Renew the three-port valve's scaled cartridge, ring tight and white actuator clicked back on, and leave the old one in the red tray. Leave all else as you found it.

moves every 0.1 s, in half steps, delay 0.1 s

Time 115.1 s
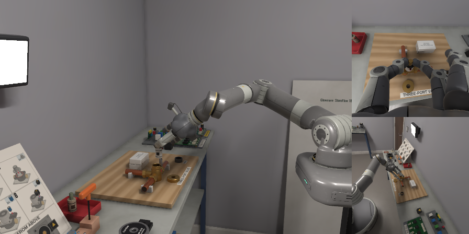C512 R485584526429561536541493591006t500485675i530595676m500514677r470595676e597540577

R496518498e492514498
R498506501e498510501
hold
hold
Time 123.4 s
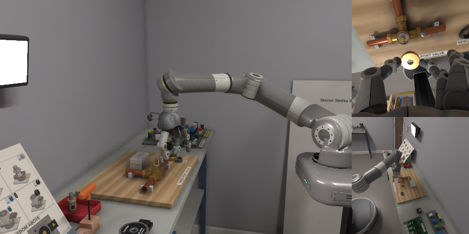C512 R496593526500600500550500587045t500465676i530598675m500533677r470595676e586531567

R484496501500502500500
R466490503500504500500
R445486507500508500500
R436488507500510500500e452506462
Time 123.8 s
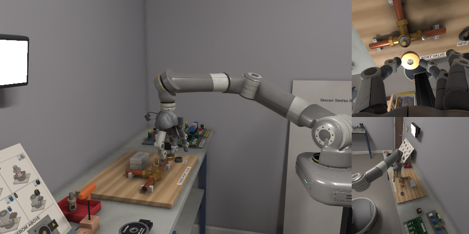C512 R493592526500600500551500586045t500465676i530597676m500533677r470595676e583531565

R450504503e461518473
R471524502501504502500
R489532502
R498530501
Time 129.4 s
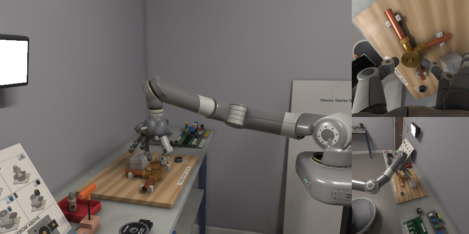C512 R482599527500600500416500555058t500458676i530624657m500539678r470625657e568566559

R499502498502396499500e487538482
R502500499500398500500
R500500500500402500500
R500500500501404502500
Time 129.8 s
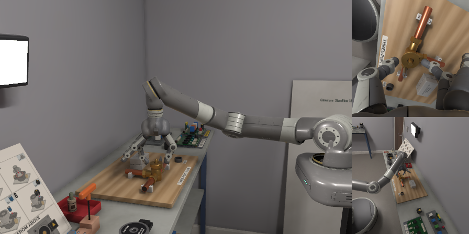C512 R482599527500600499401500488058t500458676i530624657m500539678r470625657e566572557

R500504500502404499500
R500502500502408499500
R500502500500422500500
R500504500500440500500e502494503
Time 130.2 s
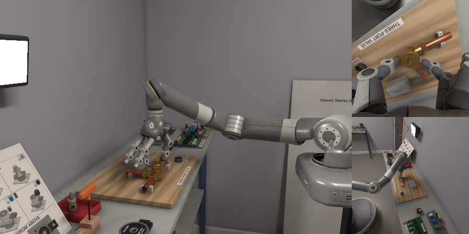C512 R482599527500600500433500426058t500458676i530624657m500539678r470625657e565574556

R500502500500468500500
Re503490505
R502500499500500500500
hold
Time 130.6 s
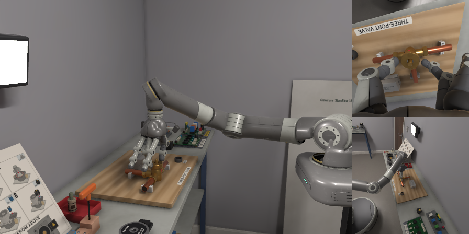C512 R482600527500600500450500413058t500458676i530624657m500539678r470625657e566573556

hold
Rt500501500
Rt500505500m500496500
R498502501
Rt500505500m500496500e502492503
R500502500t500505500m500496500
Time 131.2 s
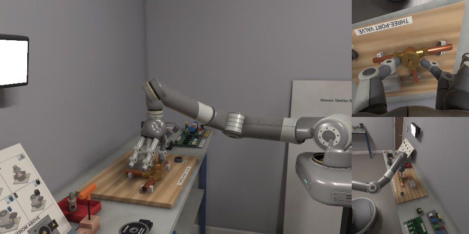C512 R482600527500600500450500413052t500462676i530624657m500536678r470625657e566573557

Rt500505500m500496500
R500500500500502500500t500501500m500501500
R500500500500516500500t500504499i500498502m500492499r500498502
R500500500500536500500t500510497i500493506m500484496r500493506
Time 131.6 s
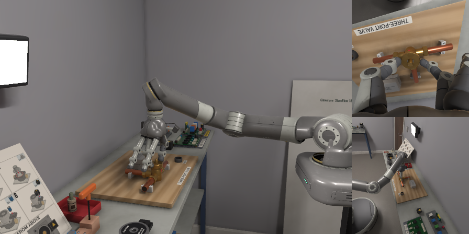C512 R482600527500600500446500416048t500464676i530624657m500535678r470624657e567571558

R502500499500566500500t500515496m500477494e505480508
R502500499500594500500i500492506m500479494r500492506
R500500500500606500500t500515497i500492506m500478494r500492506e511462514
R500500500498608501500i500492506r500492506
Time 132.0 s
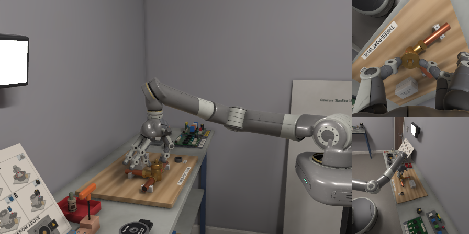C512 R482600527500600501410501457044t500466675i530617663m500533678r470617663e568566559

R500500500498608501500i500492505r500492505
R500500500500606500500i500492505r500492505e515450509
R500502500500606500500t500514496i500492505r500492505
R500502500498606501500i500492505r500492505e516454506
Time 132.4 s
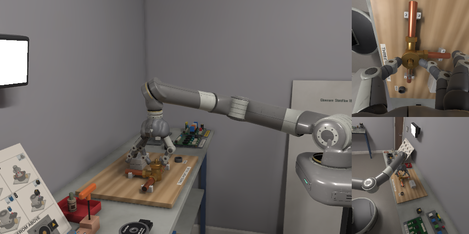C512 R482600527501600500407500537043t500466676i530607670m500533678r470607670e571555561

R500500500499606503500i500492505r500492505e514454503
R500502500500608500500e513452499
R500502500500608500500
R500502500500606500500e512450492
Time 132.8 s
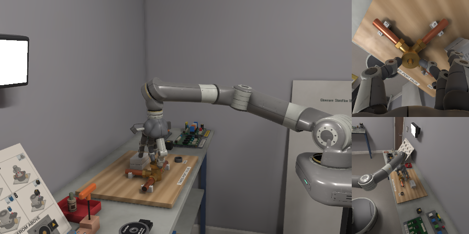C512 R482600527501600500465500594043t500466676i530599675m500533678r470599675e573543561

R500502500500606500500
R500502500500608500500e509454487
R500502500501608502500
R500502500500606500500
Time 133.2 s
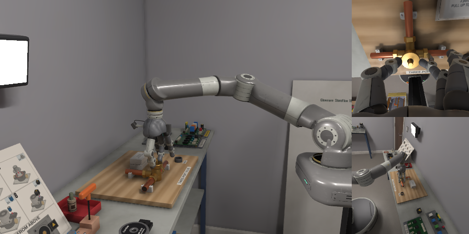C512 R482600527500600500546500589043t500466675i530598675m500533678r470598675e575532559

R500502500500606500500e504454476
R500502500500606500500
R500502500500606500500e502458473
R500502500502606499500
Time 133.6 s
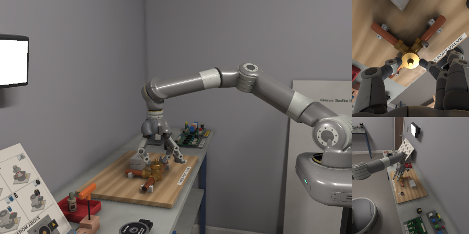C512 R482600527500600500599500516043t500466675i530598675m500533678r470598675e577519552

R500502500502608499500
R500502500500608500500e501466468
R500502500500606500500
R500502500499606498500
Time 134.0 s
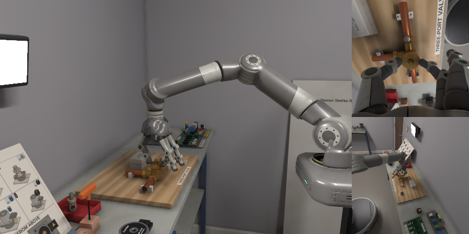C512 R482600527500600500578500437043t500466675i530598675m500533678r470598675e577510544

R500502500500600500500e498478475
R500502500500594500500e500492493
R501502502500584500500e500500500
R500502500499570498500e498502501
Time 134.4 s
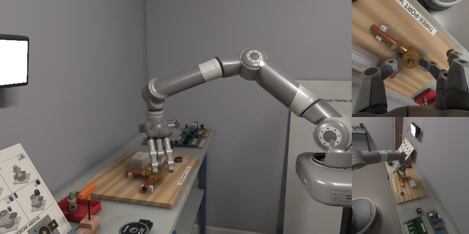C512 R482600527500600500516500401043t500466675i530598675m500533678r470598675e577507541

R500502500499544498500
R500502500500516500500
hold
hold
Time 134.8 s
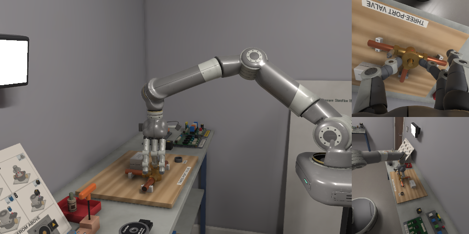C512 R482600527500600500496500400043t500466675i530598675m500532678r470598675e577506540

Rt500509498m500486496e501510509
R502500499500496500500t500502499m500496499
R500496500500484500500t500499500m500501500e501510513
R500494500500464500500t500497500m500502500
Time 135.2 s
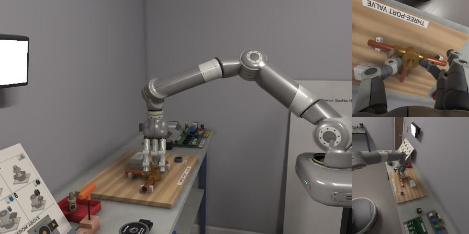C512 R482600527500600500499500400045t500466675i530598675m500534678r470598675e577508541

R500494500500432500500t500497500m500503500
R502494499500404500500t500494500i500503498m500505500r500503498
R500496500500394500500t500494500i500514491r500514491e499538536
R500498500500394500500i500520487r500520487
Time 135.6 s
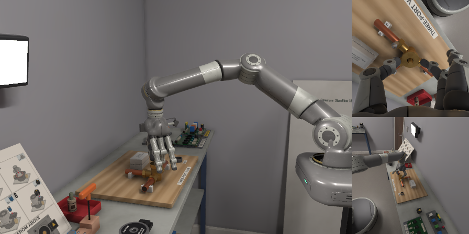C512 R482599527500600500554500416052t500462675i530599675m500537678r470599675e577511546

R500498500500394500500i500519487r500519487e497544533
R500498500500394500500i500514490r500514490
R500500500500394500500i500508493r500508493
R500502500500394500500i500505496r500505496e493548526
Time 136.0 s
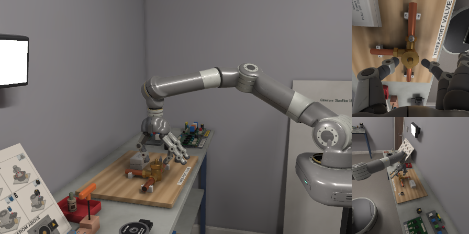C512 R482598527500600500599500483057t500459675i530621660m500539678r470621660e577521554

R500502500500392500500i500502498
R500502500500394500500i500504496e492554521
R500500500500394500500i500503497
R500500500500394500500i500503497e492552514
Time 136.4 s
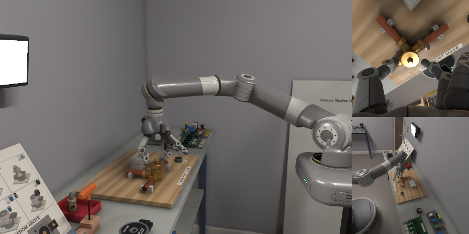C512 R482599527500600500572500570058t500458675i530622659m500539678r470624657e575535560

R500500500500394500500i500504496
R500502500500394500500r500500499e491554508
R500500500500394500500
R501500497500394500500i500503497r500501499e487556501
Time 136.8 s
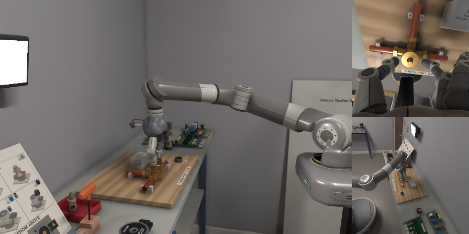C512 R482599527500600500507500600058t500458675i530622659m500539678r470623658e573544561

R501500497500394500500r500505496
R500502500500394500500r500505496e485554495
R500500500500394500500i500503497r500503497
R500502500500394500500
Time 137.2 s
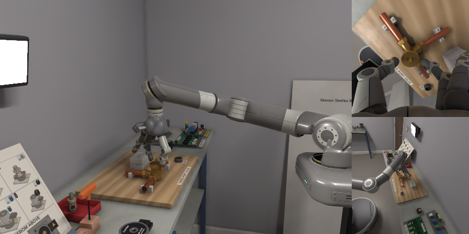C512 R482599527500600500424500566058t500458675i530621660m500539678r470625657e570558561

R500500500500392500500e485550488
R501500497500392500500r500503497
R499502498502394499500i500503497e487542483
R500500500503396501500
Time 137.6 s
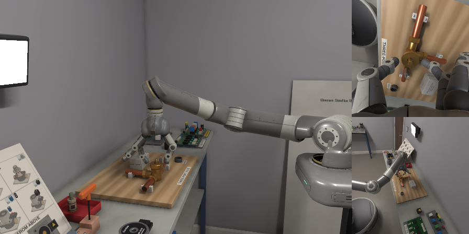C512 R482599527500600500401500488058t500458675i530620661m500539678r470622659e567569558

R500504500500400500500
R500504500500406500500i500503497
R500504500502418499500r500503497
R502504499502432499500i500503497e501496502
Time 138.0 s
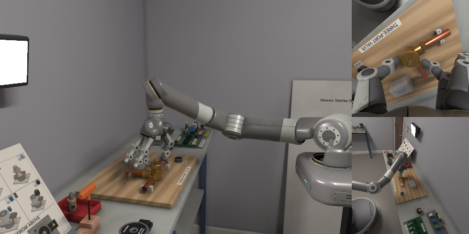C512 R482599527500600500434500425058t500458675i530619662m500539678r470623659e566574556

R500502500500456500500i500503497
R500500500500482500500i500503497e503490505
Ri500503497
R500498500
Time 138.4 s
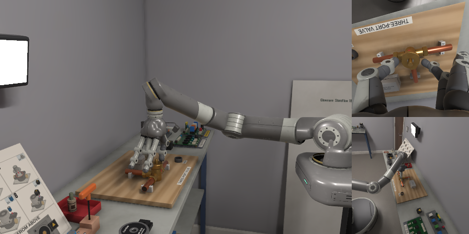C512 R482600527500600500451500413058t500458675i530617664m500539678r470622659e566573556

Ri500505496
Ri500506495
Rt500501500i500509492m500499500r500502498
R500502500t500504500m500495500
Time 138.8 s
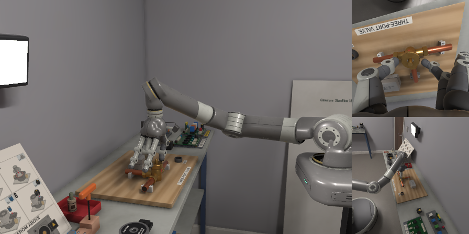C512 R482600527500600500450500413058t500458675i530619662m500539678r470622659e566572557

R500504500
Rt500504500r500503497e502494503
Rt500504500m500496500
Rt500504500m500496500
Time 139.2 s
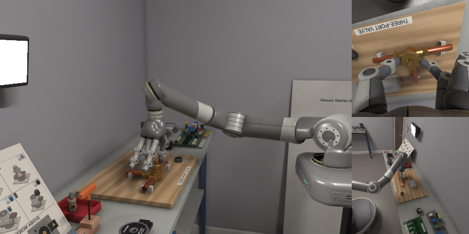C512 R482600527500600500450500413049t500462675i530620661m500535678r470621660e566572557

R500502500t500504500m500496500
R500502500500512500500t500504500m500501500
R501500502500528500500t500502500i500504496m500495499
R501500502500556500500t500508499i500501499m500486497r500500499e509482511
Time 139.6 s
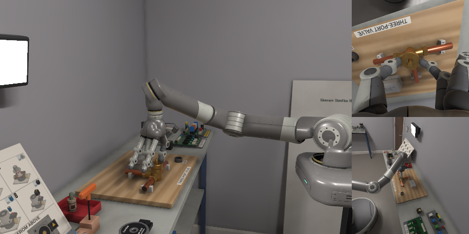C512 R482600527500600500444500417046t500465676i530620661m500534678r470621660e566571557

R502500499500588500500t500512497i500497503m500477494r500496503e510474512
R500500500500604500500t500513496i500494505m500477493r500493505
R500502500500608500500t500514496i500493506m500476493r500494504e514454515
R501502502500608500500t500510498m500483496r500497502
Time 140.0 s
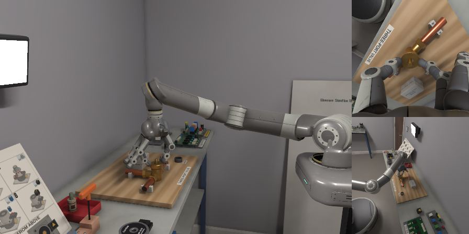C512 R482600527500600500402501480041t500467675i530615665m500531678r470610669e569562560

R502502499498608501500t500505499i500497502m500489498r500502498e515454512
R502502499498608501500t500503500m500493499r500507495
R500502500500608500500i500501499r500510493e515454505
R500502500500608500500
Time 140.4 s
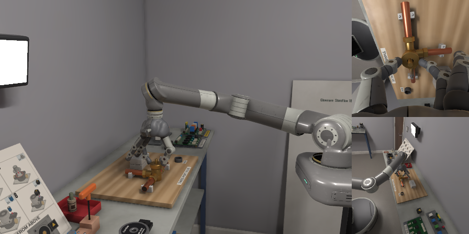C512 R482600527500600500420500559043t500466676i530612667m500532678r470609670e572550562

R502502499498606501500i500502498r500508494e515450502
R502502499498606501500t500505499i500501499r500505496
R500502500500606500500e509452492
R500502500500608500500
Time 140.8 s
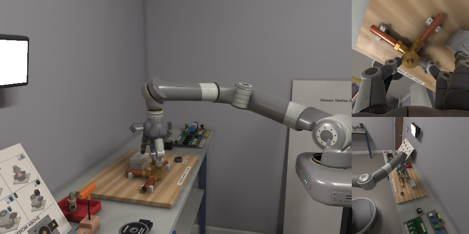C512 R482600527500600500490500599043t500466676i530613666m500532678r470616665e574539561

R500502500500608500500e509452487
R500502500500606500500
R500504500500606500500
R500502500500606500500e505454478
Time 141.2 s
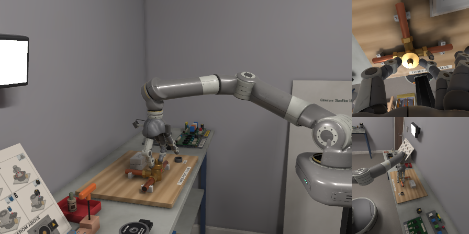C512 R482600527500600500558500581043t500466676i530613666m500532678r470616665e576530558

R500502500500608500500
R500504500500606500500
R500502500500606500500e501460471
R500502500500608500500
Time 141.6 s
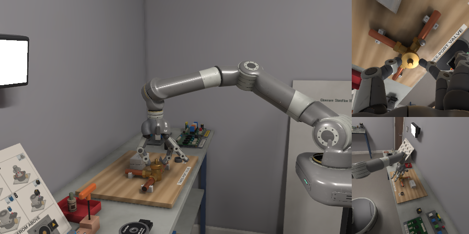C512 R482600527500600500600500501043t500466676i530613666m500532678r470616665e577517551

R500502500500606500500
R500502500500606500500e497466466
R500504500499606498500
R500502500499602498500e495476470
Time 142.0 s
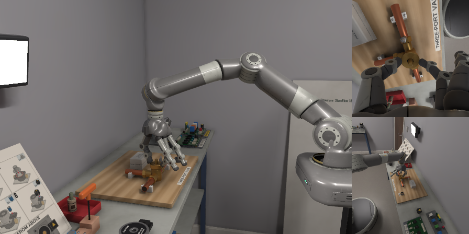C512 R482600527499600500575500434043t500466676i530613666m500532678r470616665e577510545

R500502500502598499500e496488483
R500504500502588499500e498500497
R500502500500574500500e500502500
R500502500500552500500
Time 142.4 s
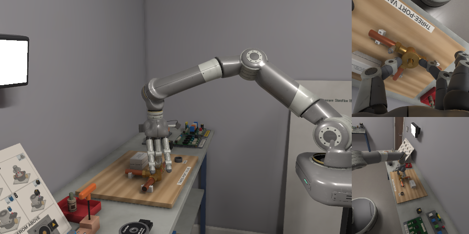C512 R482600527500600500513500401043t500466676i530613666m500532678r470616665e577507541

R501502502500524500500
Re499504506
hold
hold
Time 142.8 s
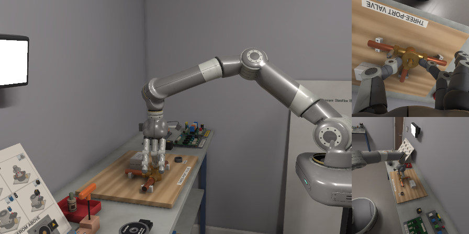C512 R482600527500600500496500400043t500466676i530613666m500532678r470616665e577507541

R500502500t500502499m500495499r500502499
R500500500500496500500t500501500m500499500r500501500e499508510
R500498500500484500500t500498500m500501500e501512516
R501496502500464500500t500497500m500503500
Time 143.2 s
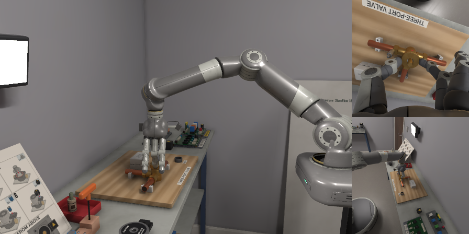C512 R482600527500600500501500400045t500466676i530613666m500534679r470616664e577508543

R502494499500432500500t500496500m500503500
R500494500500404500500t500493500i500503498m500506500r500503498
R500496500500394500500i500507495r500507495e498538534
R500498500500394500500i500509493
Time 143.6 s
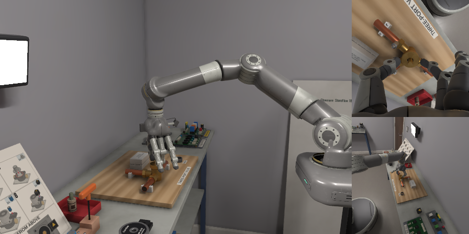C512 R482599527500600500562500421055t500460676i530615664m500539678r470617664e577514549

R500498500500394500500i500508494r500506494e494544532
R500498500500394500500i500505495r500505495
R500500500500394500500i500503497e497546528
R500500500500392500500i500502498
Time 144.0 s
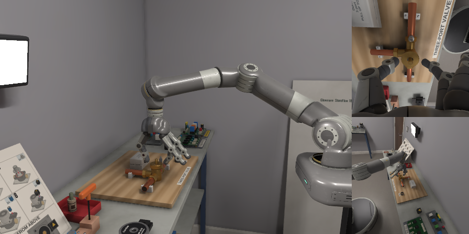C512 R482599527500600500600500492059t500458676i530623658m500540678r470619662e577524555

R500500500500392500500r500505496e492550521
R499502498500394500500
R500502500500394500500e492552517
R500500500500394500500r500504496
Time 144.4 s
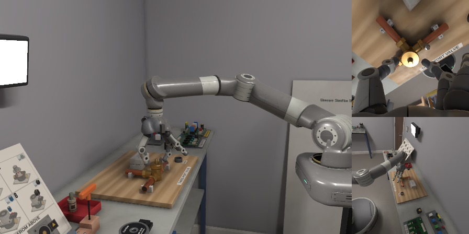C512 R482599527500600500572500569059t500458676i530625657m500540678r470622659e575535560

R500500500501394502500e489554512
R501500497500394500500
R500502500500394500500r500504496e490556506
R500500500500394500500
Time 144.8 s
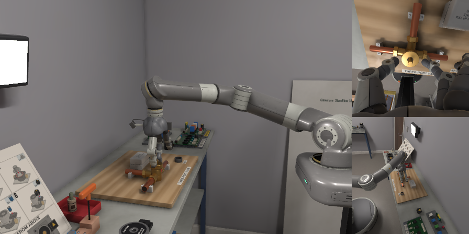C512 R482598527500600500508500600059t500458676i530624657m500540678r470621660e573543561

R500502500500394500500e487552499
R501500497500394500500e488556496
R502500499500394500500
R500500500500394500500e486552490
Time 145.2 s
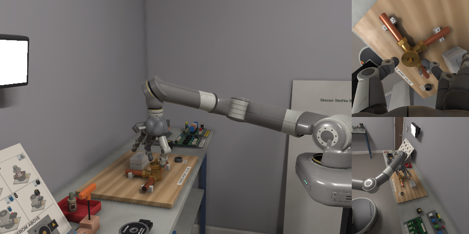C512 R482599527500600500432500573059t500458676i530624657m500540678r470621660e571556561

R500500500500394500500
R499502498502392499500e485544484
R500500500503392501500
R500504500500394500500e487540483
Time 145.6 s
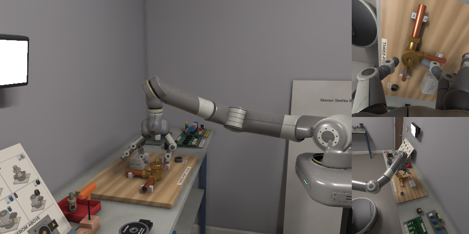C512 R482598527500600500401500488059t500458676i530624657m500540678r470621660e567569558

R500504500502400499500
R500504500502406499500
R501504497500418500500
R500504500500432500500e502496503
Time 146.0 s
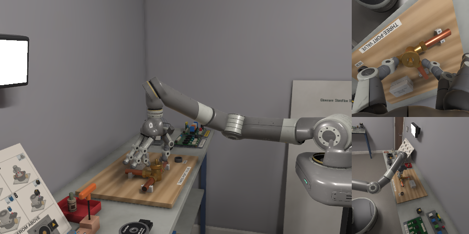C512 R482599527500600499433499425059t500458676i530624657m500540678r470621660e566575556

R500502500502456499500
Re502490503
R501500497500498500500
R501500502
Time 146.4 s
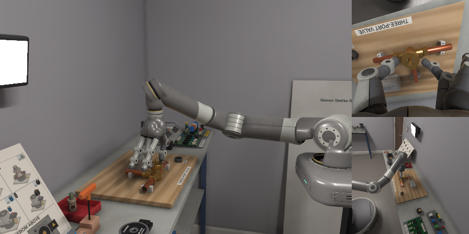C512 R482600527500600500450500414059t500458676i530624657m500540678r470621660e566573556

hold
hold
R499502498t500501500m500498500r500503497
Rt500505500m500494500e502492503
R502502499
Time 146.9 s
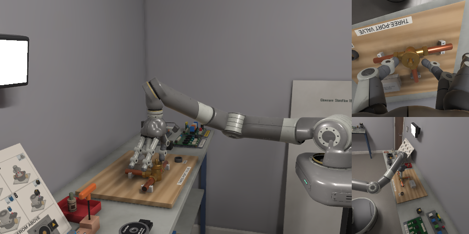C512 R482600527500600500449500414059t500458676i530624657m500540678r470621660e566573556

R503502501t500505500m500494499
Rt500505500m500494500
R500500500500502500500t500505500m500494500
R500498500500516500500t500505500m500499500
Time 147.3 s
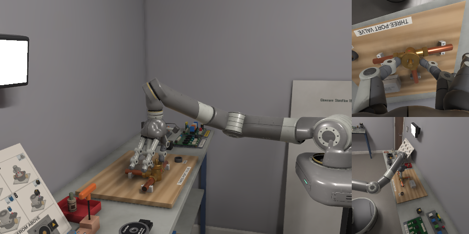C512 R482600527500600500449500414047t500464676i530624657m500534678r470620661e567572557

R501500502500536500500t500502500m500496499
R499500503500566500500t500507498i500495504m500487496r500501499e509478511
R500500500500594500500t500512496i500493506m500478493r500498502
R500500500500606500500t500514496i500493506m500476492r500494505e511460514
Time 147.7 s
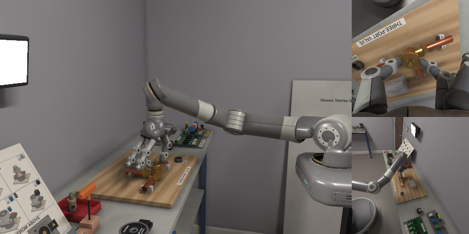C512 R482600527500600500427500432044t500466676i530624657m500533678r470620661e567569558

R501500502500608500500t500511497i500492506m500481495r500493505
R501502502500608500500t500505499i500492506m500488498r500495504e519454514
R501502502500608500500t500502500i500492506m500493499r500499501
R501502502498608501500r500501499e511452507
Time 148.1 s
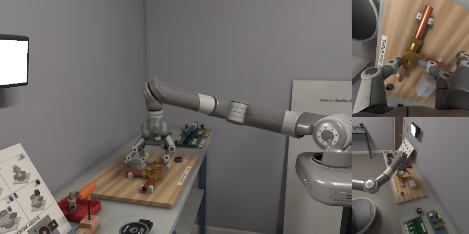C512 R482600527500600500402500518041t500468675i530613666m500532678r470613667e571555561

R501502502498608501500i500499501m500491498r500503497
R503502501500608500500i500502499r500504497e513450501
R503502501500608500500
R502502499500606500500e515452498
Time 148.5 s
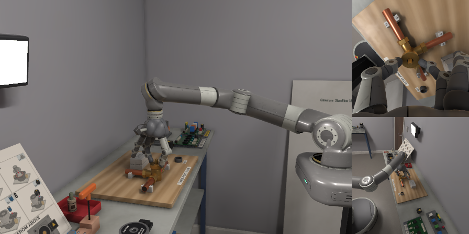C512 R482600527500600500447500585041t500467675i530612667m500532678r470613667e573543561

R502502499500606500500i500503498
R502504499500608500500i500503497m500492498e510450489
R502502499500608500500i500504497r500501499
R502502499500606500500i500503497e508452483
